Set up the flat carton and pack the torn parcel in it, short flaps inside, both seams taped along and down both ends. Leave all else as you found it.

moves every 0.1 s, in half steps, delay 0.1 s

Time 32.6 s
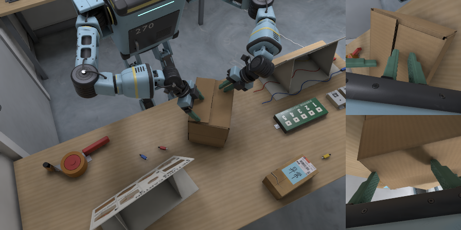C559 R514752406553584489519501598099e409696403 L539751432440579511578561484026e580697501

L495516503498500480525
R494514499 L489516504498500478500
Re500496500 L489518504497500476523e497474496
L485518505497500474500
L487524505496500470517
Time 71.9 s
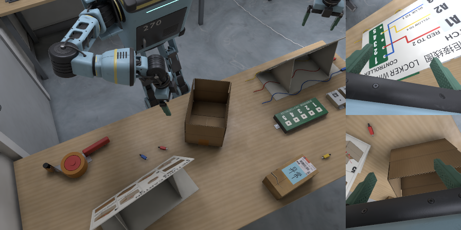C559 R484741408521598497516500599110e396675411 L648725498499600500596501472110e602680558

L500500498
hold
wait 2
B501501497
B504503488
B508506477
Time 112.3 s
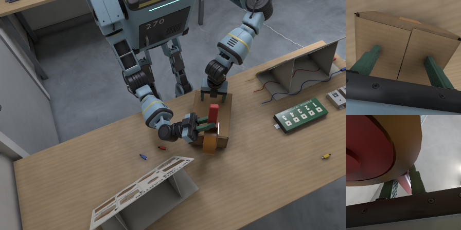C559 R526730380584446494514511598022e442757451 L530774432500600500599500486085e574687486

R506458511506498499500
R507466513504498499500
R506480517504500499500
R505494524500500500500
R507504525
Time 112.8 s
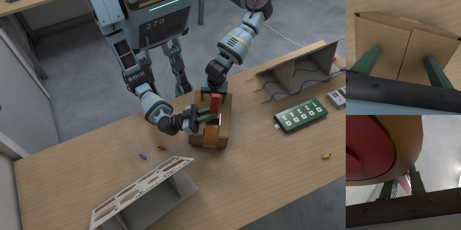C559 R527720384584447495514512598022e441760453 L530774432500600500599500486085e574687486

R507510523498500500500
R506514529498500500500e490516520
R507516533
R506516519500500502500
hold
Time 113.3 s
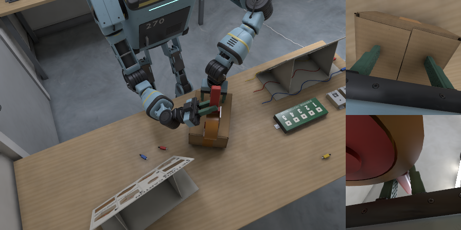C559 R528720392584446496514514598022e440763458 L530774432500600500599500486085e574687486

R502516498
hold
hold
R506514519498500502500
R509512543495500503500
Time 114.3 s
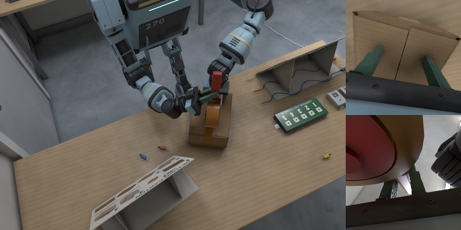C559 R530720408585447500514523596022e438768467 L532774432494600501599506487070e577688488

R510510557488500502500 L520506498508500558467
R507510554488500502500e485512526 L518510498506500552500
R507510556489498504500e482510524 L516512497506500548478
R510512569487498505500e484512534 L518516496506500542500
R514514587480500504500e486514544 L514514497505500536500
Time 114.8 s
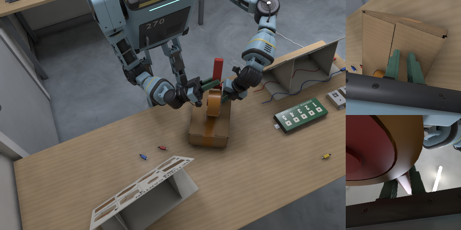C559 R532721423586449507513534593022e436771475 L539773431449586507585552488008e586704498

R513516595478500502500 L512514498504498528500
R513518593478498504500 L512514498502498520500
R514520591480498504500
R516522591480500504500 L510518498500498500500
R516522591480500504500
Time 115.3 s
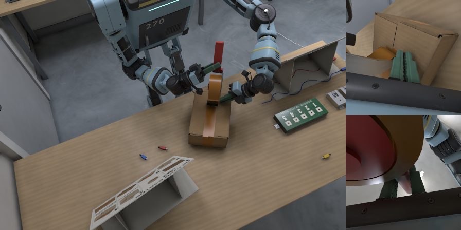C559 R535725448587454517512553584022e432774487 L540773431429570511569571489004e585712499

R514524591480500504500e472506524 L510520498
R515528595476498505500e466506511
R516532597473498506500e473506516 L510520498
R514530589476500505500e483504526
R512530577478500502500e485502526 L510520498
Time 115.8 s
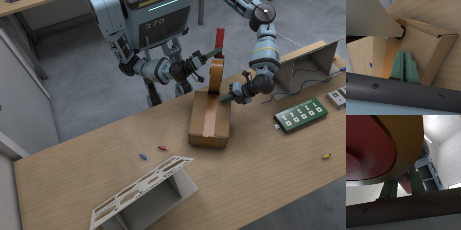C559 R540732477589464528510574566022e425776496 L540773431429569511568572489003e584713498

R510536557480500502500e483502506
R507542535480500504500
R505542515484498503500
R504538501488498500500
R502526489
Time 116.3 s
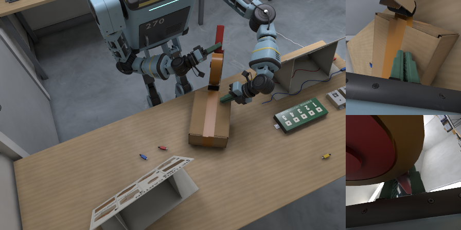C559 R541741488590470533507583555022e422776497 L540773431429569511568572489003e584713498

R501514484496502501500
hold
R502502491
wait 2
R502502491
R502502487
hold
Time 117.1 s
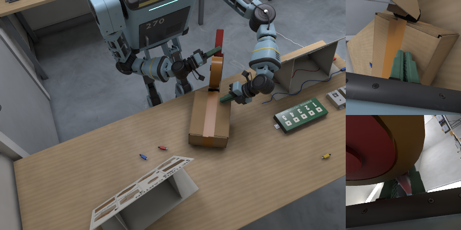C559 R541745487590471533507584554022e422776496 L540773431429569510568572489003e584713498

hold
hold
R502512489
R502522487
R502528487
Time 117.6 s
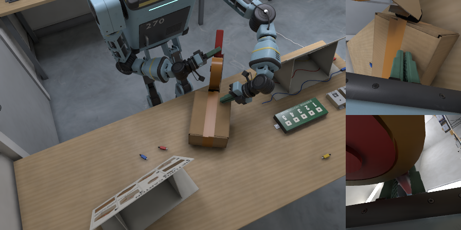C559 R541746487589470534507584554022e422776497 L540773431429569510568572489003e584713498

R501522484496502501500
R498496468510502500500
R496470450524504497500
R494458438530504496500
R493458436532502496500
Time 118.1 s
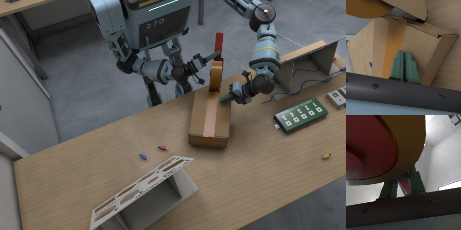C559 R540744479588462527509571570022e423776498 L540773431429569510569572489003e584713498

R494464442528502496500
R497474456520502498500
R502488491504502499500
R506496529488502502500e487502495
R509490555484502503500e483502497
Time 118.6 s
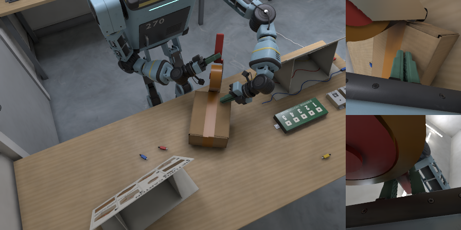C559 R539738473588457520511559580022e425776498 L540773431429569510568572490003e584713498

R510482557488500500500e487502495
R508484537e493502493
hold
hold
R502500498498500500500
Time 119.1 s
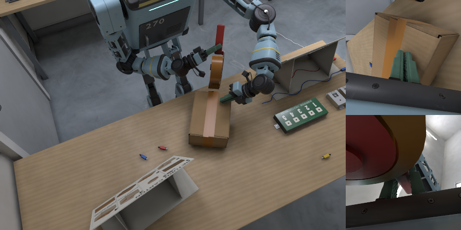C559 R540735483588458522511564576022e422776497 L540773431429569510568572489003e584713498

hold
hold
R478452492458490484500 L514504499
R454406485418478468500 L522486500501498494508
R438398486401474463500 L549460500500498492500e521462512
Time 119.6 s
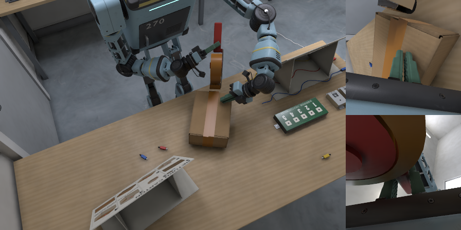C559 R537728482583458535513577562022e422776493 L542772431429570510569571490007e585713499

R429416492401476465500 L571438506497500486522e528446519
R420432496401476467500 L573418526495500475500e543428540
R417448494400476469500 L561408547495500466530e550414557
R418470488403474477500 L556404554496500462500e545410562
R427496482415476493500 L549412551496500462500e532418557
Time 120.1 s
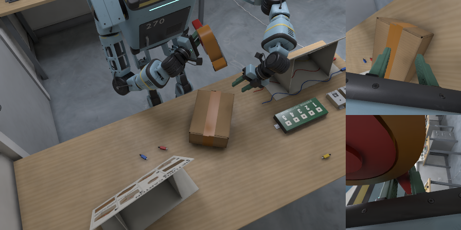C559 R517709479561492579534592483022e426764454 L558752437446584507583555488054e594696507

R456548482448484537500 L531444531497500476500
R481598486480498582500 L510482510
R485628475496514601500
R473626458496524601500
R456622444493532597500
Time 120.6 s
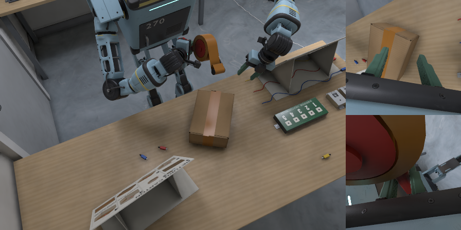C559 R507731474540546579481589458022e421748434 L564742443458591505590542488055e599685516

R442616434490540594500e453468469 L498498500
R429610423488548592500e443468473
R419602412487552588500e441470481
R406588407488556582500e436470486
R397580407489558576500e433472491
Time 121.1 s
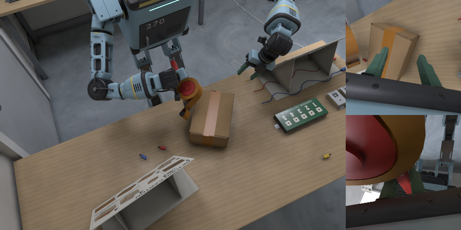C559 R486763451513577562404526487022e404739426 L564742443458591505590542487055e599685515

R400566400492554561500e432476495
R407552394498548541500e433476501
R412542387502542520500e432478508
R413534385503538505500e435480511
R404532391502536502500e437480513
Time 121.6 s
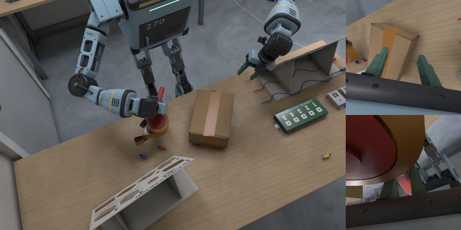C559 R460778422512580559405492531022e386733427 L564742443458591505590542487055e599686515

R397528396500536500500e440478514
R388522402498536498500e440474516
R381518408496534499500e444472517
R375512417494534499500e447472519
R370506424492534500500e449470519
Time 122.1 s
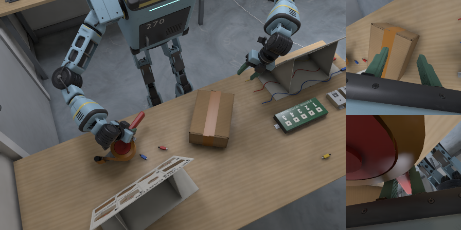C559 R432784399530579553418493557022e373728431 L564742443458591505590542487055e599686515

R364502434488532500500e447470521
R359496441486532503500e451468518
R355490448486532503500e453464520
R365490458486528503500e461468518
R414518477491516504500
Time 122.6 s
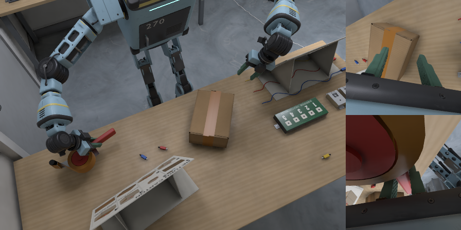C559 R391783382545583533441500581022e358718438 L564742443458591506590542488055e599686515

R472548491
R502558500498500502500
R504550499
R500536500 L500500502
R500524500
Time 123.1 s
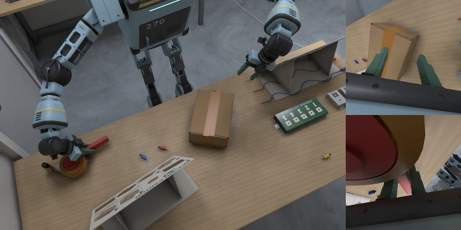C559 R387795381545584531443500582022e363724437 L564742443458591506590542488055e599686515

R500510500
hold
R500502500
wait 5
L498498498
hold
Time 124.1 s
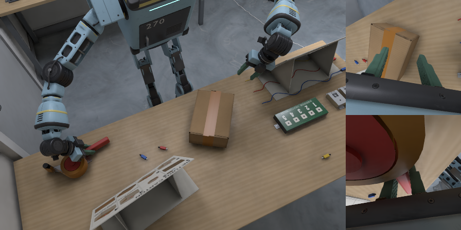C559 R387797381545584530443501582022e363725437 L564742443458591506590542488055e599686516

hold
hold
R500498500498500500500
hold
R500498498
hold
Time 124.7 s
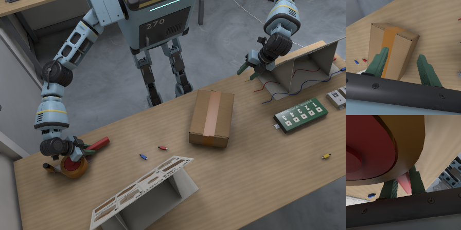C559 R387797381545584530443501582022e363724437 L563742443458591506590542488055e599686515

R500500498500500500510
hold
hold
hold
R500496500500500500511
